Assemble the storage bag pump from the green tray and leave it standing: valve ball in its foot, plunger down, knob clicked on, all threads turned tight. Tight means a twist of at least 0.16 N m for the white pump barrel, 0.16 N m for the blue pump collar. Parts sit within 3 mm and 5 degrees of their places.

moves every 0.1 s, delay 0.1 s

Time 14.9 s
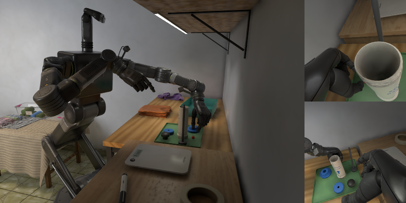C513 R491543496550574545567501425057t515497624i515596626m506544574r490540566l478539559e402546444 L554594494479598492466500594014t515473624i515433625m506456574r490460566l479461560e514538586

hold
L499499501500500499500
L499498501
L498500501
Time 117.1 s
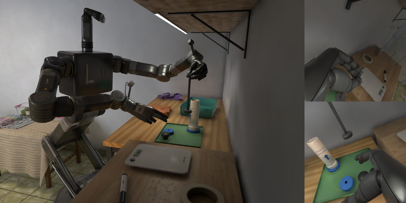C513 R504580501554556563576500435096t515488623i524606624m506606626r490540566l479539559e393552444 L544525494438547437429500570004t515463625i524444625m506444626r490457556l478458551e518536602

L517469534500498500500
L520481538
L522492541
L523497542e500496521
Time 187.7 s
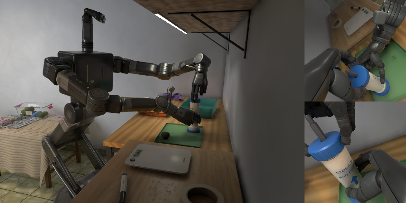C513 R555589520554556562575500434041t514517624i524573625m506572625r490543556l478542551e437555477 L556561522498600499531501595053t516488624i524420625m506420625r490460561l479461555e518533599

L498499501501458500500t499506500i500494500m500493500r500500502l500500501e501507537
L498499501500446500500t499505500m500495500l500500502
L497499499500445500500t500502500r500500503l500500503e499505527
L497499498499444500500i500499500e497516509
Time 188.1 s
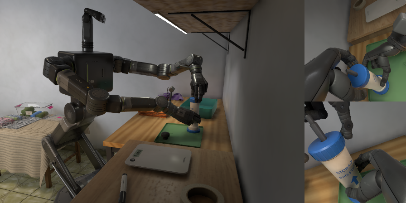C513 R555589520554556562575500434041t514517624i524573625m506573625r490543556l478542551e437555477 L556561522499600500479500598063t515493624i524415625m506415625r491460563l479461557e518534610

Rt503533491 L498499498499442500500t500499500r500500502l500500502
L499498499499439500500
L499497499500438500500l500500501
L498498499500436500500t500495500i500505500m500505500e499494459
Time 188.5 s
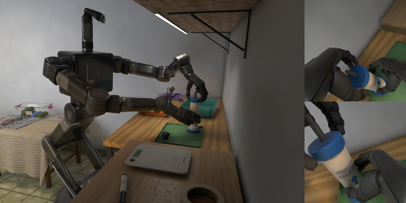C513 R555589520554556562575500434041t514517624i524573625m506572625r490543556l478542551e437555477 L556562522499600498417501556063t515492624i524414625m506414625r491460565l479461559e517538611

L499498499501436500500
L499499500501448500500i500505500
L498499500501470500500t500501500i500505500m500505500
L498499501t500501500i500505500m500505500
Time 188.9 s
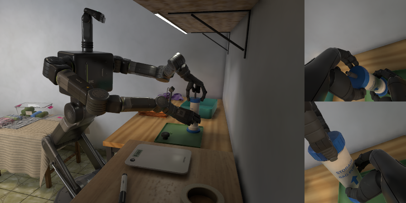C513 R555589520554556562575500434041t515517624i524573625m506572625r490543556l478542551e437555477 L556561522501600498401501486054t515488624i524419625m506419625r491460565l479461559e517537595

Lt500495500i499502500m500502500
Lt501482498i499507499m500506498r499499498l500500498
L498499500501504500500t502469494i498512498m500512497r500500497
L499499500501523500500t503468493i499515497m500515496l501500497
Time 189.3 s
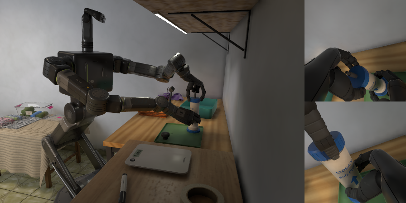C513 R555589520554556562575500434041t514517624i524573625m506572625r490543556l478542551e437555477 L556561522501600498402501482050t515486624i524422625m506422625r490460564l479461558e516536593

L499499500501545500500t502470493i498517497m500516496r500500497l501499497e506501539
L499499501500560500500t502474495i499515498m500514497r500500497
L499499501500564500500t501477496i499512499m500511498l501499498
L499499500499562500500t500480497i499510499m500509498r500500497l500500498
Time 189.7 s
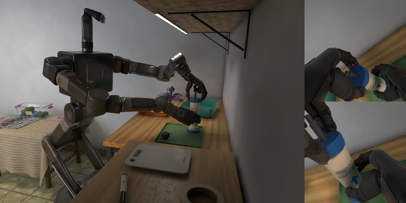C513 R555589520555556562575500434041t515517624i524573625m506572625r490543556l478542551e437556477 L556562522500600499407500538048t516486625i524423625m506423625r490460561l479460555e518537604

L499499500499560500500t499485498i499508499m500507499l500500498e500497521
L499499500499558500500t499487498i499507499m500506499r500499497l500500498
L499499500499556500500t499488499i499506499l500499498
L499499499499556501500t500494499i499503499m500503499r500500499l500500499
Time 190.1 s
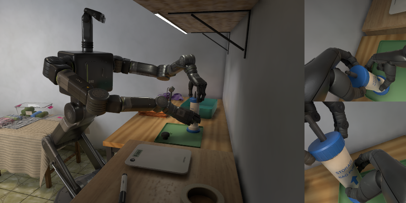C513 R555589520555556562575500434041t515517624i524573625m506572625r490543556l478542551e437555477 L556562522500600500452500588049t515486625i524422626m506422625r490460558l479460553e518536613

L499499499500557501500t500499500i500501500m500501500r500501501l500500501
L499499499500550500500t500501500i500499500m500499500
L498498500499531500500t499501500i500499500m500498500
L498498500499505500500t499502500i500498500m500498500
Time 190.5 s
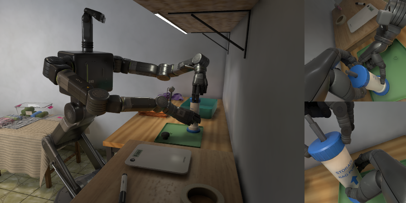C513 R555589520555556562575500434041t515517624i524573625m506572625r490543556l478542551e437555477 L556562522499600500527501596052t516488625i524421625m505421625r491460558l479460553e518534601

L498499501500475500500t499503500i500498500m500497500
L498499501501454500500t499505500i500494500m500494500r500500503l500500502e502509539
L498499501500446500500t500503500m501495500r500500504l500500503
L497499499500444500500i500497500r500501503l500500503e498513521
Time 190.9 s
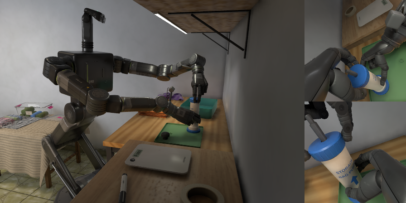C513 R555589520555556562575500434041t515517624i524573625m506572625r490543556l478542551e437555477 L556562522499600500493500600060t515491625i524416625m506416625r491460560l478460554e518536606

L498498498499444500500r500500502l500500503e496518503
L498498498500441500500r500500502
L499498499500439500500l500500502
L498499499500437500500t499499500i499501500m500501500r499499503l501501502
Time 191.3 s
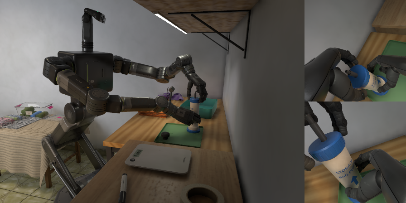C513 R555589520554556562575500434041t515517624i524573625m506572625r490543556l478542551e437555477 L556562522499600499427500569063t516492625i524415625m506414625r491460563l478460558e517540611

L498499499500436500500t499493500i499505500m500505500e499493459
L498499499501436500500t500490500
L499498500501452499500t500496500i500505500m500505500r500500501
Lt501502500i500505500m500505500
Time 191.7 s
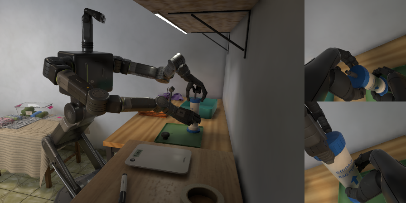C513 R555589520555556562575500434041t515517624i524573625m506573625r490543556l478542551e437555477 L556562522500600498400500494053t514487625i523419625m506419625r490460566l479461559e517539598

L499499501501509500500t501499500i500501500m500501500
L499499501501537501500t502483498i500506499m500506498r500500498l500500499
L499499501501556500500t503469494i499510499m500511497r500500497l500500497e505502545
L499499501501563500500t502465491i499515497m499515495
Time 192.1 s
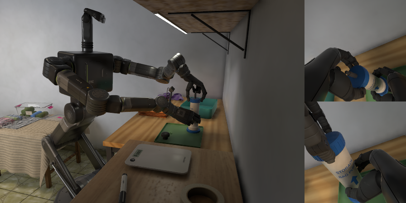C513 R555589520554556562575500434041t515517624i524573625m506572625r490543556l478542551e437555477 L556562522500600498401501511050t515486625i524421625m506421625r490460565l479461559e517539597

L499499500500564500500t502470493i499513498m499514497r500500497
L499499500499562500500t501472494i499515498m500515497r500500497l501499498
L499498499499561500500t500476495i499513498m500513497l501499498e501496511
L499499500499559500500t500479496i499511499m500510498r500500497l501499498
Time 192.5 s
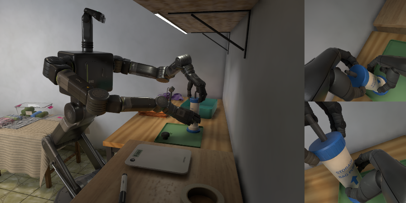C513 R555589520555556562575500434041t515517624i524573625m506572625r490543556l478542551e437555477 L556562522500600499440500580049t515485624i524421625m506422625r490460561l479460556e517539611

L500498499499557501500t500488499i500506500m500506499r500500499l500500499
L499498499499557501500t500498500i500501500m500501500r500500501l500500501
L498498499500553500500t500501500i500499500m500499500
L498499499499535500500t500501500i500498500m500498500
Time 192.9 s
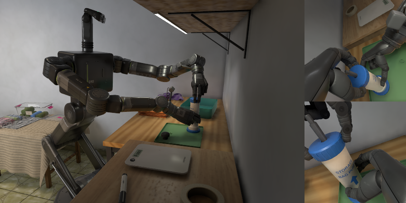C513 R555589520555556562575500434041t515517624i524573625m506572625r490543556l478542551e437555477 L556562522499600500511501599051t516487625i524421626m506421625r490460561l479460555e518537606

L498498500500511500500t499501500i500498500m500498500
L498498501500480500500t499502500i500498500m500498500
L498498501501458500500t499506500i500494500m500494500r500500501l500501501
L498499501500446500500t500505500i500496500m500496500r500500502l500500502
